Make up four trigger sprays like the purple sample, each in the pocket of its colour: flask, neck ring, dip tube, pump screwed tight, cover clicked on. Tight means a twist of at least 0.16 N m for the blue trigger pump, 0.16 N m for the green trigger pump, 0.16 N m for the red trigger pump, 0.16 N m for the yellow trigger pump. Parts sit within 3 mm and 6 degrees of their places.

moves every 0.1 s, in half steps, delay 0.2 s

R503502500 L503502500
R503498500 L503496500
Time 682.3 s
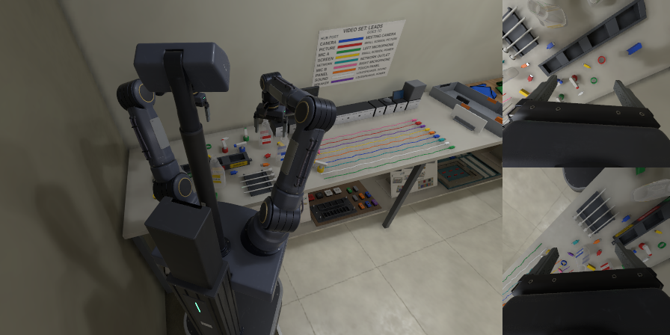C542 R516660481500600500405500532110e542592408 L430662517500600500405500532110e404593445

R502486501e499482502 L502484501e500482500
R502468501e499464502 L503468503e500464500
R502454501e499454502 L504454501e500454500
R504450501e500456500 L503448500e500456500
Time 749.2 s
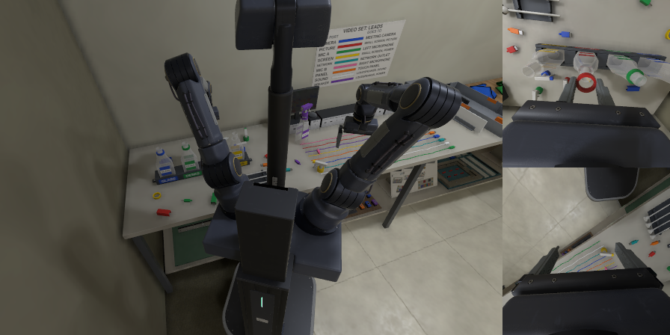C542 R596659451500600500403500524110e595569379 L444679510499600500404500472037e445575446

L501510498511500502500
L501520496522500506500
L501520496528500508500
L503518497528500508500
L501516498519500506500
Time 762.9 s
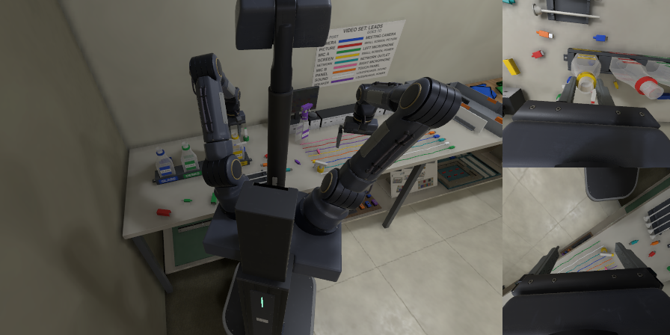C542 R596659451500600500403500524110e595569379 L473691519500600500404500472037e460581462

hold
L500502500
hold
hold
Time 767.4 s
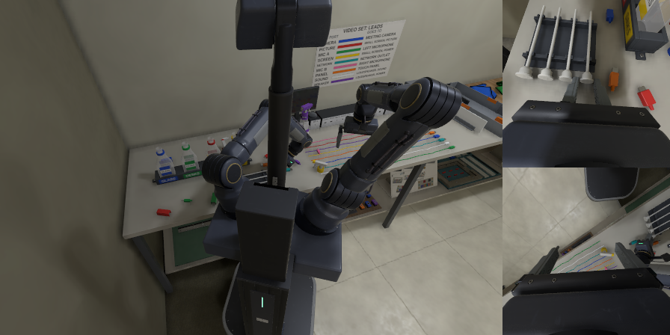C542 R596659451500600500403500524110e595569379 L519733498432570480472500596029e517632481

L500500500500500500494
hold
hold
hold
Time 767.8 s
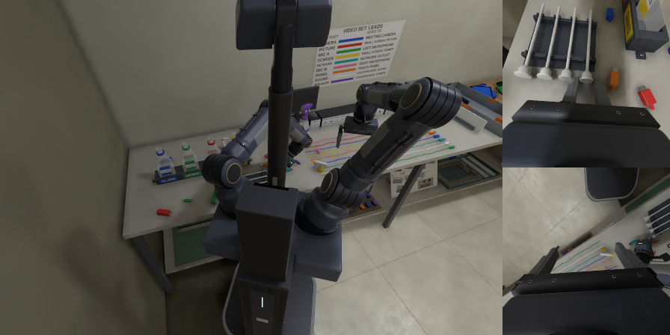C542 R596659451500600500403500524110e595569379 L520733499432570481472500596029e517633481

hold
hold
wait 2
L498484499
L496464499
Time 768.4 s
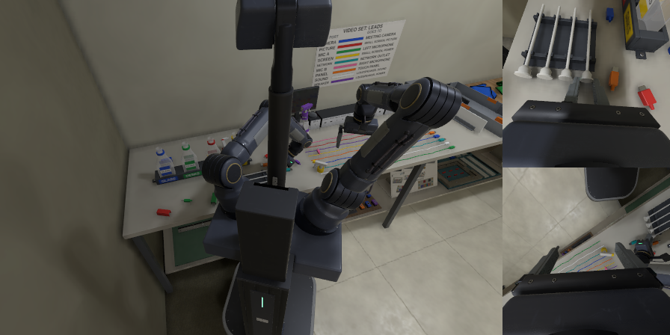C542 R596659451500600500403500524110e595569379 L520733499432570480472500596024e517633481

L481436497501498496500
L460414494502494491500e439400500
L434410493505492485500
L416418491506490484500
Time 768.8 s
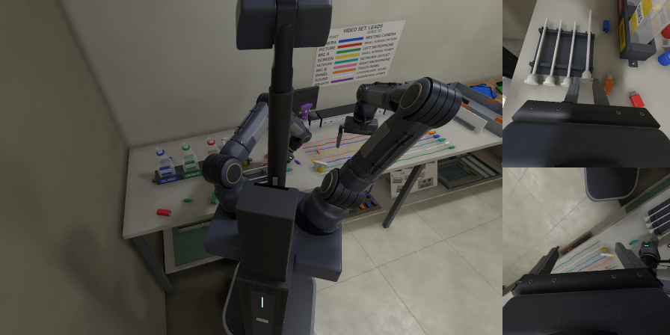C542 R596659451500600500403500524110e595569379 L517723498433572480471500596025e515625480

L403424490506488481500
L400432490507486480500
L397434490510484477500
L403436490511484472500
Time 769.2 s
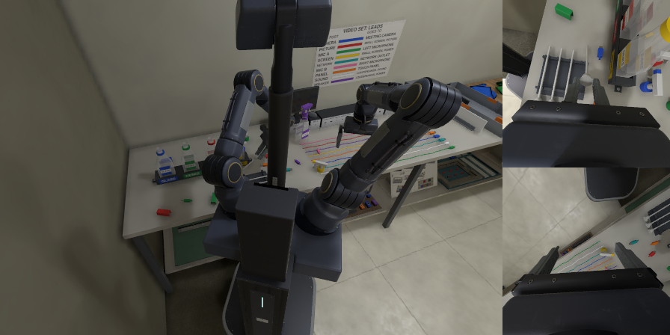C542 R596659451500600500403500524110e595569379 L499705497445581479464500593025e495601478

L404436491515480468500
L406436493519478466500
L407438494522476466500
L406436496524474463500
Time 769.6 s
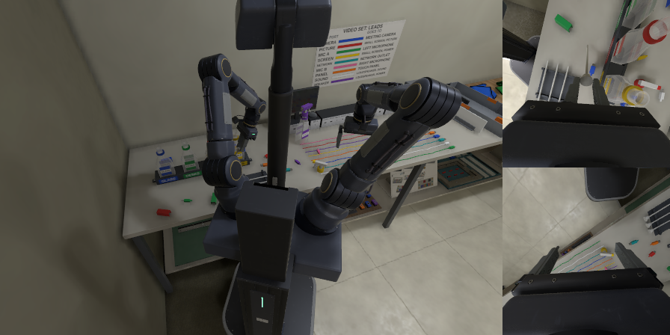C542 R596659451500600500403500524110e595569379 L478691495467593482452500587024e467583465

L408434497527474463500
L412436498531474464500
L411436499533474465500
L408434500532474466500
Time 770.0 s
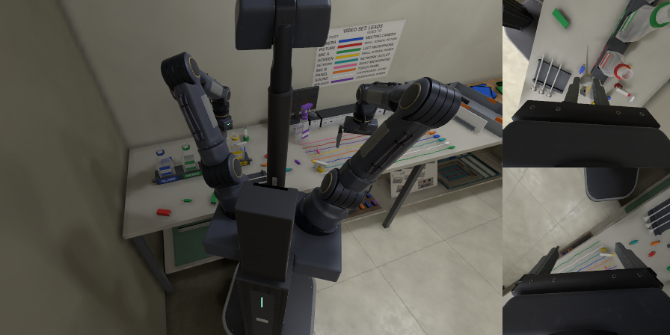C542 R596659451500600500403500524110e595569379 L458677495497600497436500577024e445572439

L406432501533474471500
L404430501534476473500
L402430500532478475500
L399430500531480479500
